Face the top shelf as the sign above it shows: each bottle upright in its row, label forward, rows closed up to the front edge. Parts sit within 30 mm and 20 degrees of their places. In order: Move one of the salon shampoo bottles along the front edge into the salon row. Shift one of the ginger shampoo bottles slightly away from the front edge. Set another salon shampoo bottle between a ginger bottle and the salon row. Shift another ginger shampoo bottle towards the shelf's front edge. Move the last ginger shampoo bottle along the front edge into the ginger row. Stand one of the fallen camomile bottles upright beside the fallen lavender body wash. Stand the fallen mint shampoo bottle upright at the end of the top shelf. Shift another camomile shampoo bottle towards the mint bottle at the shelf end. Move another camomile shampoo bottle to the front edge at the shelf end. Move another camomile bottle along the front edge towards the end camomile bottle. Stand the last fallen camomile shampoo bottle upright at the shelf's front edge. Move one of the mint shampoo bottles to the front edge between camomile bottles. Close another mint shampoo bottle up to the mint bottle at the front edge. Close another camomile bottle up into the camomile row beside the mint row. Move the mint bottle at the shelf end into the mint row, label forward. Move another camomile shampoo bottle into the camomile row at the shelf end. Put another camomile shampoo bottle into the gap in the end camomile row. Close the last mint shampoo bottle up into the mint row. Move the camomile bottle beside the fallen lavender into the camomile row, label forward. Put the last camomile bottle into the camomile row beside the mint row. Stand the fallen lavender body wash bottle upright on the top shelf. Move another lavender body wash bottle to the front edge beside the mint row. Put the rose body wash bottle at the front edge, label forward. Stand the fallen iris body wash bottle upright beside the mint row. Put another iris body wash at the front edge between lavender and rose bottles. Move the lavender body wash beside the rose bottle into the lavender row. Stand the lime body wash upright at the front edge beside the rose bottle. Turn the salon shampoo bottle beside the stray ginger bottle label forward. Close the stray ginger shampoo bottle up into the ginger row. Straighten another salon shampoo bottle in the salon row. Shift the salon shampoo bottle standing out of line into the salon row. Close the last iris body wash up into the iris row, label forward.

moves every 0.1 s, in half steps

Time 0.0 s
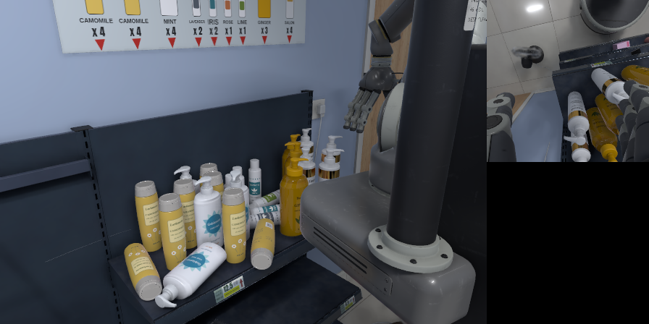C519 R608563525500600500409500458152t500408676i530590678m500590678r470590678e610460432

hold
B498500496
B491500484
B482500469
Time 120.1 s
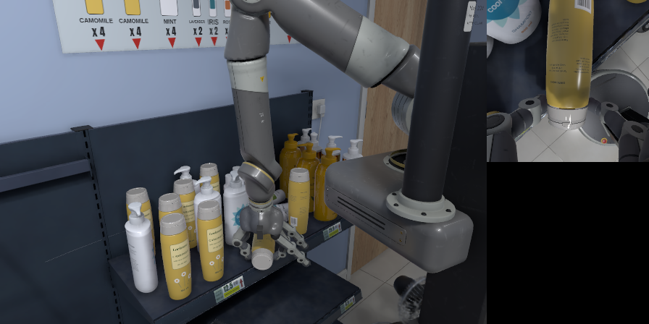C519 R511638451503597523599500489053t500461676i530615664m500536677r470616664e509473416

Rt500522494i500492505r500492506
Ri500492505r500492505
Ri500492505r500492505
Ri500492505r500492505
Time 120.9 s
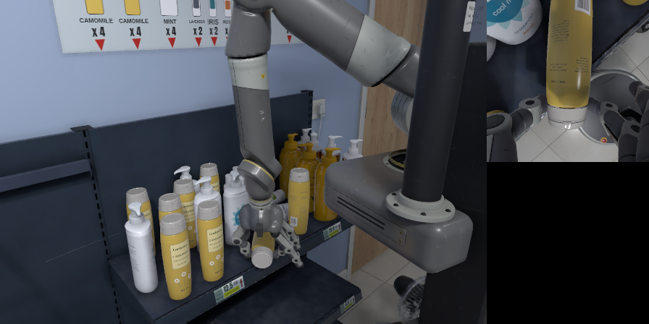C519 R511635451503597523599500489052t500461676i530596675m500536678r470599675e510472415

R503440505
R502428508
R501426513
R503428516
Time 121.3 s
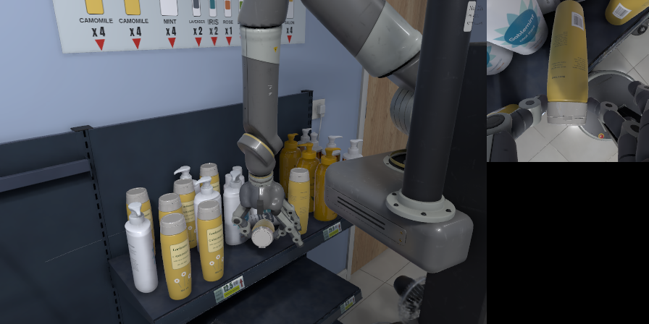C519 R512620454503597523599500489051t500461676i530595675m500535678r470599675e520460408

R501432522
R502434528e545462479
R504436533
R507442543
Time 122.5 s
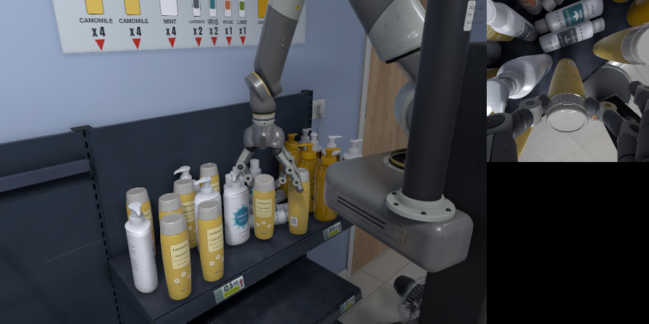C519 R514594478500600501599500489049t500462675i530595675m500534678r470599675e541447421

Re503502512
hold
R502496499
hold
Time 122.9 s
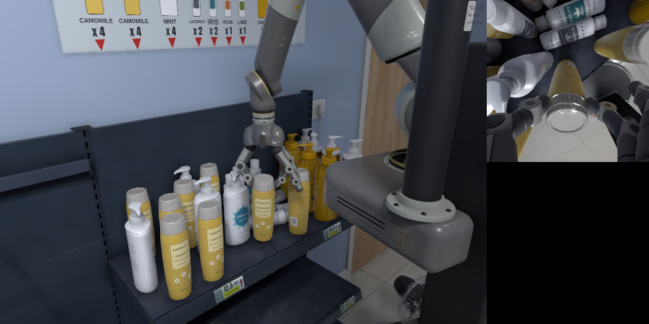C519 R514594477500600500599500489049t500462675i530595675m500534678r470599675e541447423

hold
R505492496489500501500
R509490496478500501500
R512494501470502501500
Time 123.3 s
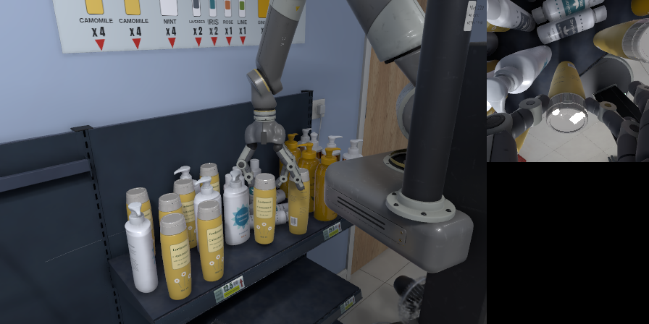C519 R515593477500599490599499489049t500462675i530595675m500534678r470599675e542447426

R512500501464502499500
R510508498474500501500
R509518496489500501500
R508520494
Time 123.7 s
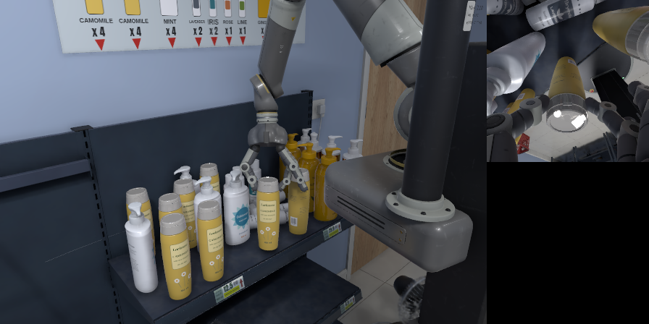C519 R517596476500597475599497489049t500462675i530595675m500534678r470599675e539452435

R503520497t500516496i500499501m500477493
R500514500t500505499i500500501m500492498
Rt500499500i500500499m500501500
Rt500497500i500500499m500502500
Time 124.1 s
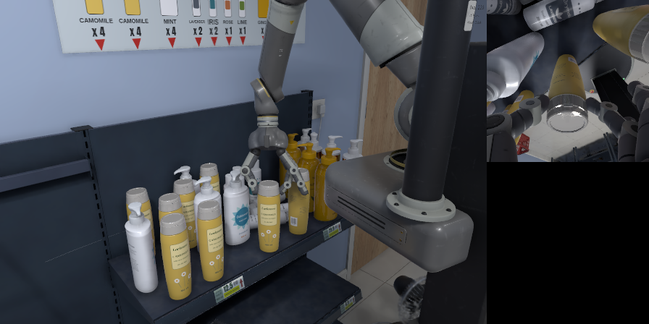C519 R517598476500597475599497488052t500461675i530595676m500536678r470599675e538453436

Rt500496500m500502500
Rt500496500i500501500m500503500
R502500499t500489500i500515493m500512500r500512492
Rt500492500i500517491m500512500r500519488
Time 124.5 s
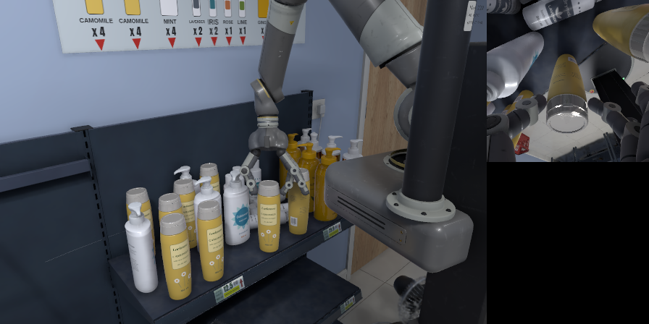C519 R518599475500597475599497489067t500454675i530603672m500544678r470605671e538453436

Ri500520488m500508500r500519487
Ri500516489m500502500r500513490
Ri500511492
Ri500506495r500505496
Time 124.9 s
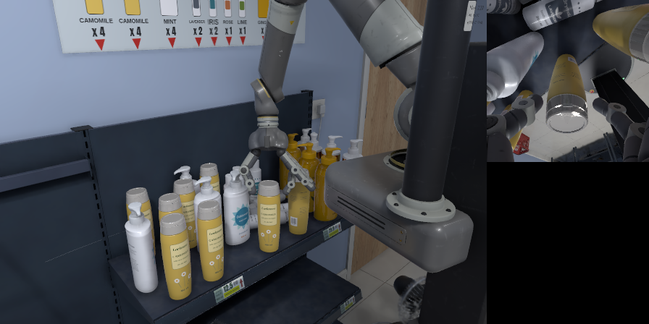C519 R518599475500597475599497489074t500451675i530622660m500548678r470619662e538453436

Ri500503497
Rr500505496
Rr500504496
Ri500501499
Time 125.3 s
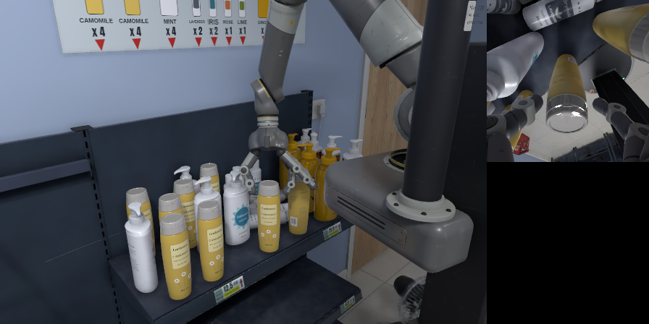C519 R518599476500597475599497489074t500451675i530624657m500548678r470623658e538453436

hold
hold
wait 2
R500480504
R500458509
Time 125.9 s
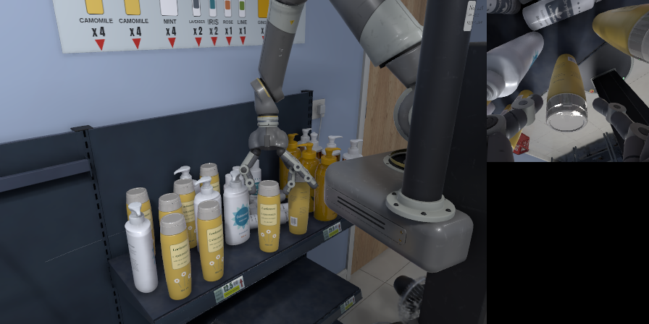C519 R518597476500597475599497489074t500451675i530624657m500548678r470624657e539452436

R501434511
R502422508
R501430506
R500452504
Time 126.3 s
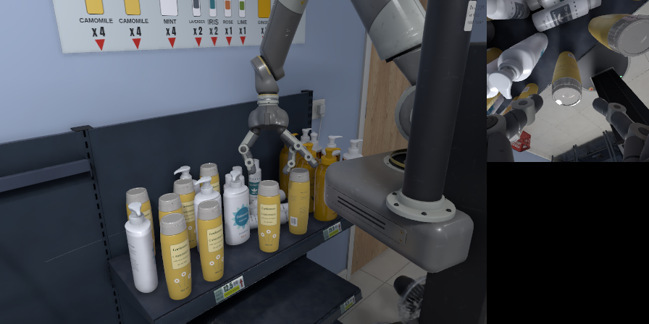C519 R518582478500597476599498488074t500451675i530624657m500548678r470624657e546446430

R499476503
hold
hold
hold
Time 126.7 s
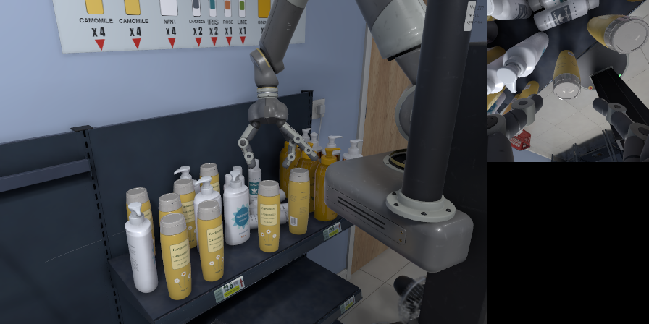C519 R518579478500597475599497489074t500451675i530624657m500548678r470624657e548445429

Rt500497501i500499501m500502501r500499501
Rt500487504i500491508m500512503r500491508
Rt500476505i500479515m500522503r500479515
Rt500467501i500471518m500534500r500472517
Rt500471498i500475514m500530497r500475514
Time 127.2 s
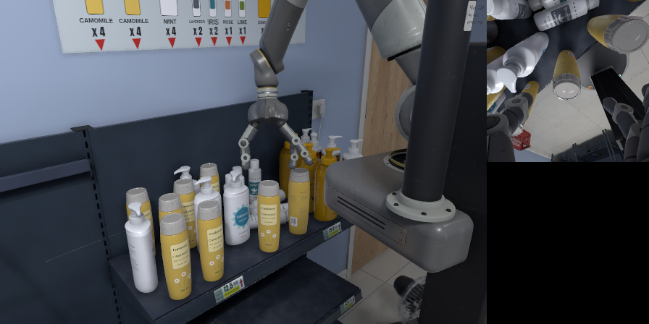C519 R518579478500597475599497489119t500428680i530605671m500571681r470605671e548445429

Rt500481497m500519497
Rt500490497m500508498
Rt500493498
Rt500496499i500499500
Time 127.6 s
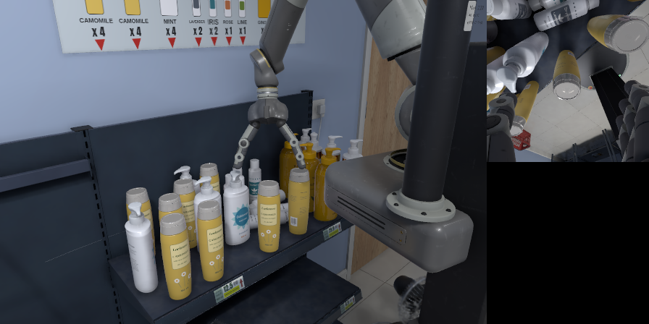C519 R518579478500597475599497489152t500409677i530591678m500590678r470591678e548445429

R498500501500496500500t500506499i500491500m500492500r500491500
R495500503500488500500t500512500i500488500m500488500r500488500
R490500502503478501500i500489499m500489499r500490499
R486502504504468500500t500509499i500490499m500490499r500490499
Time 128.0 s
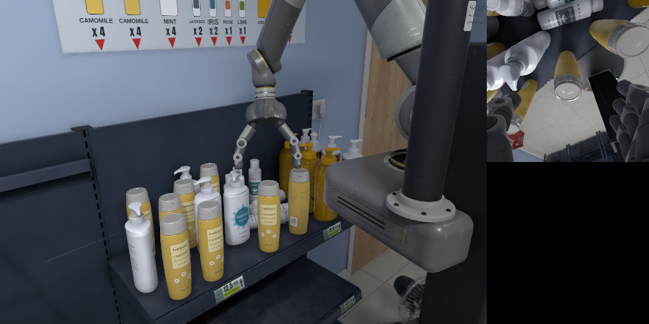C519 R516579478502597476600497498137t500418677i530579679m500578678r470579678e547446429

R484502503504460500500t500507500i500489500m500489500r500489500
R482502504505458502500t500507499i500488500m500488500r500488500
R483502506505458502500t500507499i500488500m500488500r500488500
R484500503505458502500t500507499i500488500m500488500r500488500
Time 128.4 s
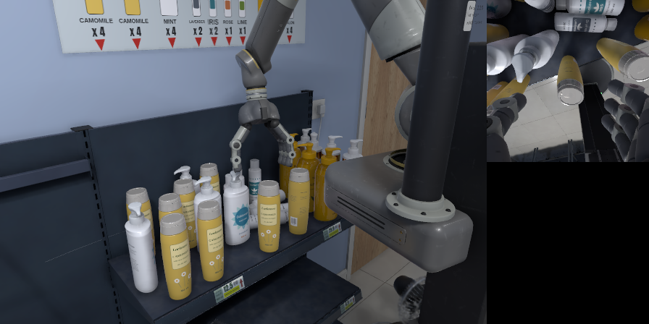C519 R513580480508598481596498529115t500426676i530565678m500564678r470565678e545446429

R484502503505458502500t500508500i500488500m500488500r500488500
R484502503503458503500t500509500i500488500m500488500r500488500
R485502505503458503500t500510500i500495500m500495500r500495500
R483502506504458505500t500511500i500495500m500495500r500495500
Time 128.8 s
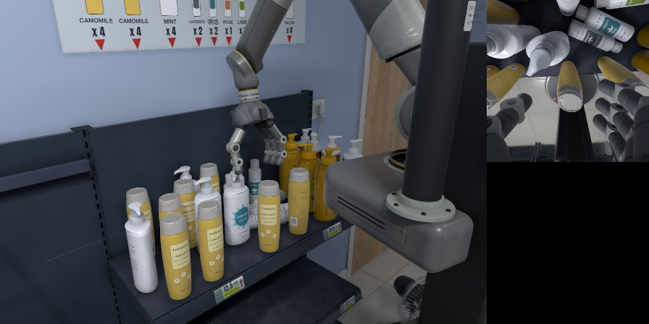C519 R509580481511599487581498558093t500435676i530552678m500551678r470552678e544447429

R485502505504458505500t500511500i500496500r500496500
R484500503502460504500t500511500m500497500
R485500505502458504500t500501500m500498500
R485502505503458505500t500508500i500494500m500494500r500494500
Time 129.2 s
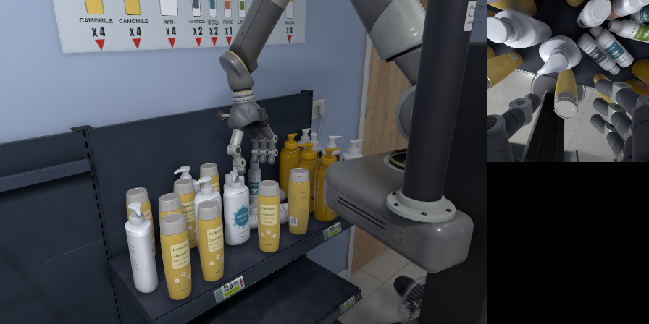C519 R506580482511599493558499581079t500446676i530548678m500549678r470549678e545447429

R485502505503458505500t500501500i500499500m500499500r500499500
R485502505503458505500t500509500i500496500m500496500r500496500
R485502505503458505500t500501500i500502500m500502500r500502500
R485502505502458504500t500501500
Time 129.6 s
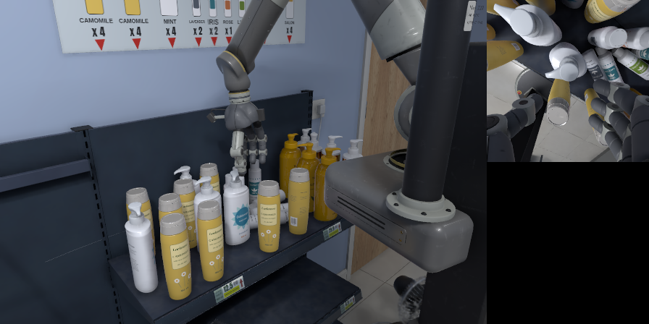C519 R502581483509600498529499596071t500451676i530545678m500546678r470546678e546446429

R485502507500458504500i500503500
R485502505501458506500
R485502505501460506500
R486500504498460505500
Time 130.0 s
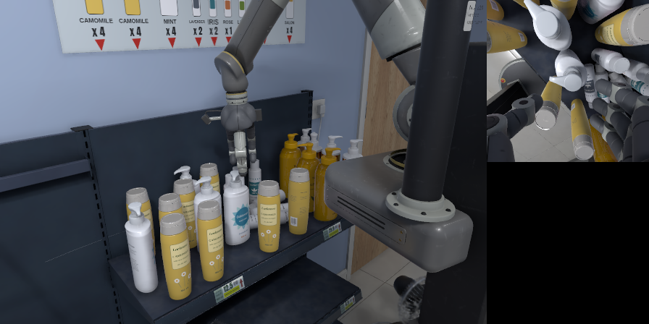C519 R499581484505600501497499600074t500450676i530548678m500547678r470548678e547446431

R485502505498458505500
R484502508500458504500
R487502506500462504500
R488500503497468503500
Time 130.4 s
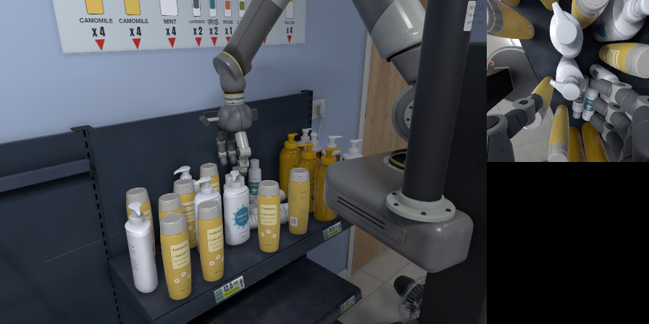C519 R495582485502600501466499594074t500450676i530548678m500548678r470548678e548447434

R493500503497476503500
R495502503499484503500
R496502500500490500500
R498500501500496500500
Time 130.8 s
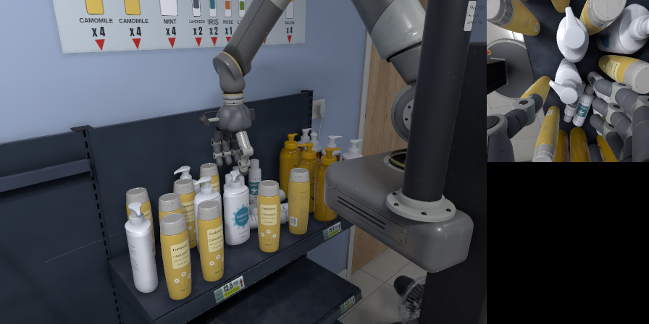C519 R494582486500600500453500588074t500450676i530548678m500548678r470548678e548447436

hold
hold
hold
R500532500500502500500
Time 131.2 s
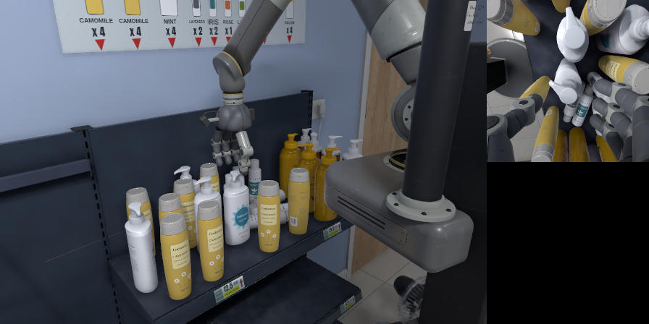C519 R494582486500600500453500588074t500450676i530548678m500548678r470548678e548447436

R500564500
R501584502500502500500
R500586500t500504500i500496500m500496500r500496500
R502570499t500512500i500488500m500488500r500488500
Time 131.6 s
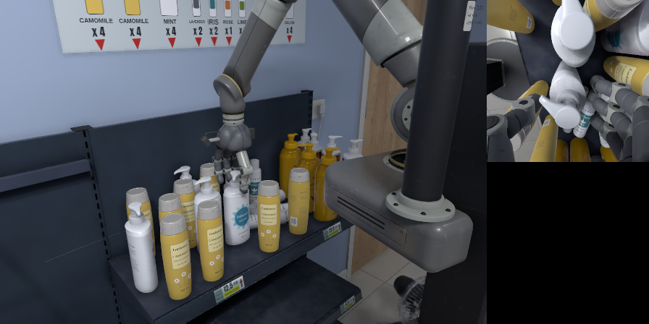C519 R493599486500600500454500589073t500451676i530547678m500547678r470547678e540455442

R502546499i500488500m500488500r500488500
R502522499t500512500i500488500m500488500r500488500
Rt500502500i500500499m500499500r500500499
Rt500511497i500497499m500493499r500497499
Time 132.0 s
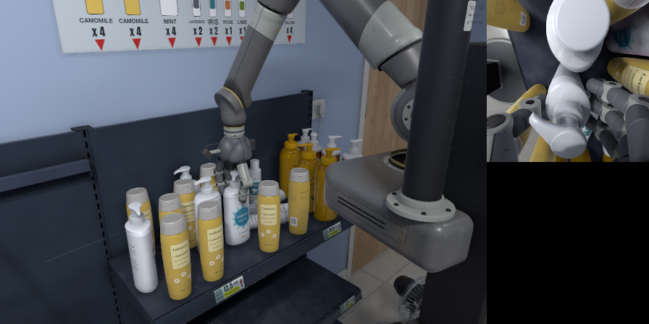C519 R494605486500600500454500589056t500460676i530535678m500539679r470536678e538458445

Rt500522493i500492498m500487497r500491498
Rt500528491i500488497m500483496r500487497
R500500500t500525492m500482496
Rt500528491i500489498m500477495r500483496
